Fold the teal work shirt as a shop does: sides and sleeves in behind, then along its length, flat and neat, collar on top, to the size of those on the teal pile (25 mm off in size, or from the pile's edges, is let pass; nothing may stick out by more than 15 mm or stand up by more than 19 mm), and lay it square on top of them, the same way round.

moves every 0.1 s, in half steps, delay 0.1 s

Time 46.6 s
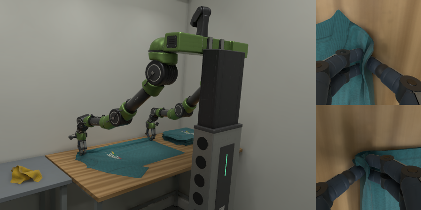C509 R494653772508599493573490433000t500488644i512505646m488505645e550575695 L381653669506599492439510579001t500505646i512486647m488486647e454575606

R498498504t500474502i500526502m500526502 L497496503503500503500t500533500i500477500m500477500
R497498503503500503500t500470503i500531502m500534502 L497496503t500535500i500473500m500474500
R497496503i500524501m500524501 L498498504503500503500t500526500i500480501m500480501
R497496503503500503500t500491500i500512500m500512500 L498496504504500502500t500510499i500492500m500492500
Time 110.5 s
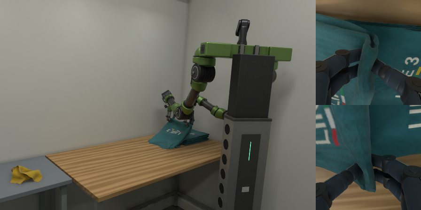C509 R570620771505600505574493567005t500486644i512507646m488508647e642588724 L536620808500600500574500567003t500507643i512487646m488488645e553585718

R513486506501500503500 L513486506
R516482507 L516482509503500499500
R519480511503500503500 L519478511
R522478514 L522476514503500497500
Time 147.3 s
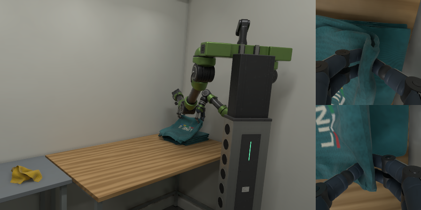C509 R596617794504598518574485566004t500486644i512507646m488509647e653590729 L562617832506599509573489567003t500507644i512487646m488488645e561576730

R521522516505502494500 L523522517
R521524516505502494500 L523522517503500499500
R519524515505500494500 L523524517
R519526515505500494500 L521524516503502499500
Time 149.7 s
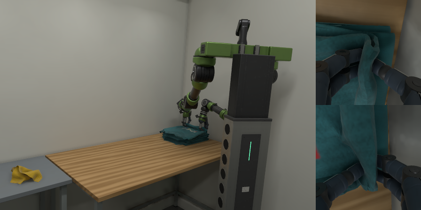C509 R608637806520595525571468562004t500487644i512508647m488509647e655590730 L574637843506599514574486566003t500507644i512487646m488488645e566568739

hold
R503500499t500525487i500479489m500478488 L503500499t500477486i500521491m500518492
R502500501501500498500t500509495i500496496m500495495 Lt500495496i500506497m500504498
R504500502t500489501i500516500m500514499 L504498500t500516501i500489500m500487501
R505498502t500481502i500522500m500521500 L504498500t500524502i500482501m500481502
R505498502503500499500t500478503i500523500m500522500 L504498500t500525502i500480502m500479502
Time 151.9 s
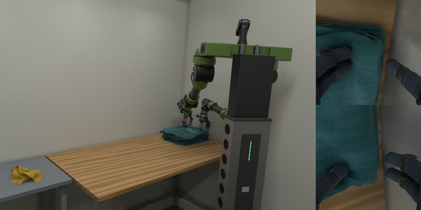C509 R611636808524593528570464561050t500464646i512531647m488531647e655590730 L577637845510598518574481565047t500532645i512468647m488469647e566566740

R504502500503500499500t500504500 L503498499500500500500
hold
Rt500503500 Li500501500
Rt500502499 L502498496
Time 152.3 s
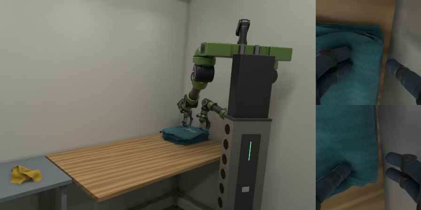C509 R611636808524593529570463561046t500468646i512531647m488531647e655590730 L577637846510598517574481565046t500532645i512468647m488470646e566566740

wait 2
Lm500500501
Li500501500m500499501
hold
Rt500503501i500497500m500497500 L502496496t500497500i500504500m500502500
R502494496t500505499i500495499m500496499 L500492496t500495499i500504499m500505499
R500488496t500502500i500497500m500497500 L499486493t500497500i500502500m500502500
R497478492t500506499i500495499m500495499 L497476492t500494499i500505499m500506499
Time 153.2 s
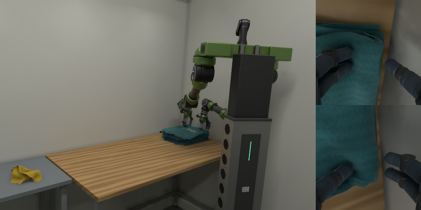C509 R611636808524593529570463561040t500472645i512528646m488529646e655590730 L577636846510598517574481565040t500529645i512472646m488472647e566567739

R493470490498498499500t500499501i500500501m500500501 L494468489t500500501i500500501m500499500
R489464486497498501500i500501500 L489462486500498500500m500499500
R485464480494498504500 L482464481
R475466469493500506500i500501500 L472466470497498503500t500501500i500499500
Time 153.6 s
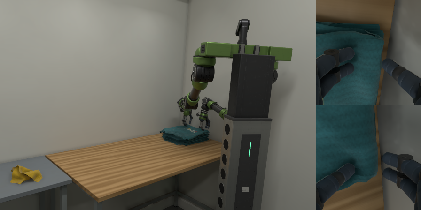C509 R610632807524593528570463561039t500472646i512528647m488528647e654590730 L576632844510598518573481565038t500528646i512472647m488473646e566570737

R466468458490500507500 L462468463495500502500
R453472448490500508500 L450472451492500503500
R446476440489500510500 L440474444492500503500
R440482433489500510500 L433480439492500503500
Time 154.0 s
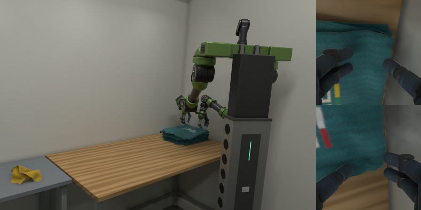C509 R604627801520595524571469563040t500471646i512528647m488528647e653590729 L570628839508598515573484566039t500529646i512472647m488472646e563575732

R438488432487498509500 L431484438492500503500
R440492433486498511500 L431490438492500503500
R442496434486500511500 L433494439491500505500
R444500435486500511500 L434498442491500505500
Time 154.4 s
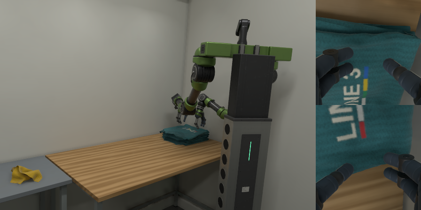C509 R594626791515597518572477565040t500471646i512528647m488528647e650590726 L559625830507599511573487567039t500529646i512472647m488472646e560580726

R444502435487500509500 L436500442491500505500
R444502435487500509500 L436500442491500505500
R443504437487500509500 L434502442491500505500
R443504437486500511500 L437504441491500505500
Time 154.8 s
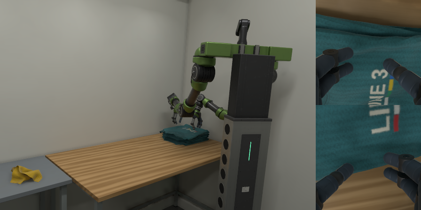C509 R585626781510599511573485567040t500471646i512528647m488528647e648591724 L549626821504600507574492567039t500529646i512472647m488472646e556583722

R445506438487500509500 L436504442491500505500
R446508440489500510500 L442506443491500505500
R449510444490500508500 L445506447
R454514451492500507500 L452512452494500504500
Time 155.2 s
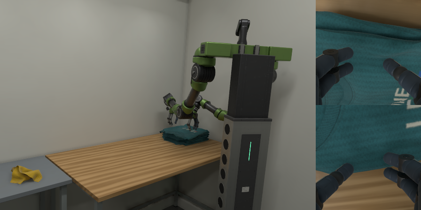C509 R575628771504600504574494567040t500471646i512528647m488528647e646591722 L538627811502600502574497567039t500529646i512472647m488472646e553585718

R461518456495500506500 L458516457
R466518463496500505500 L464518464
R475518469 L472516470
R480514476498500504500 L479514477499500502500
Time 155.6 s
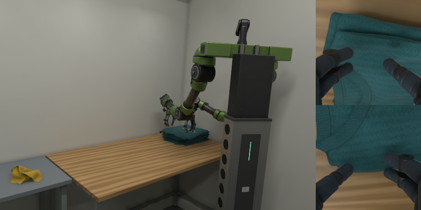C509 R570630765502600501574498567040t500471646i512528647m488528647e645591720 L532629806501600501574499567039t500529646i512472647m488472646e552587715

R486510483 L486512483
R492506490
hold
hold
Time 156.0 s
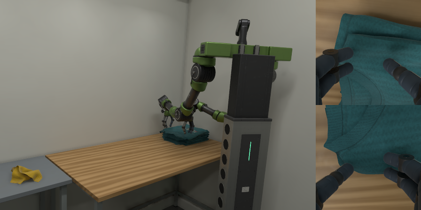C509 R567632762501600501574499567040t500471646i512528647m488528647e645591719 L529631804500600500574500567039t500529646i512472647m488472646e551587713

L501498498
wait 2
R503500499
R503502499 L503502499
R503506499 L503506499
R503510499499500502500 L503510499
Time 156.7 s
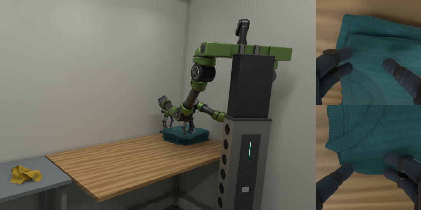C509 R567632762501600501574499567040t500471646i512528647m488528647e645591719 L529632803500600500574500567039t500529646i512472647m488472646e551587713

R503514499 L503512497
R503516499 L503516497
R503518499 L503518497
R503518499 L503518499500498500500
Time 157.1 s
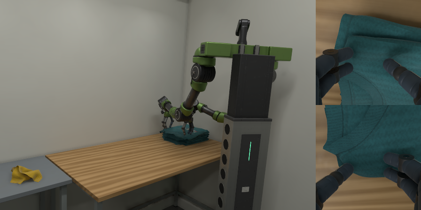C509 R567635762500600500574500567040t500471646i512528647m488528647e645591719 L529634803500600500574500567039t500529646i512472647m488472646e551588713

R503516499 L503516499
R503514499499498502500 L503514499
R503510499 L503510499
R503508497 L503508499
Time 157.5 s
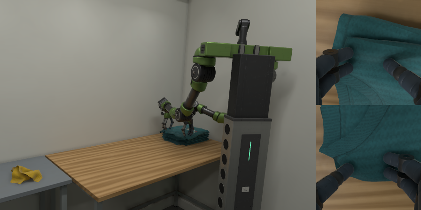C509 R567637763500600500574500568040t500471646i512528647m488528647e646591719 L529637803500600500573500568039t500529646i512472647m488472646e552588713

hold
hold
R501500498
hold
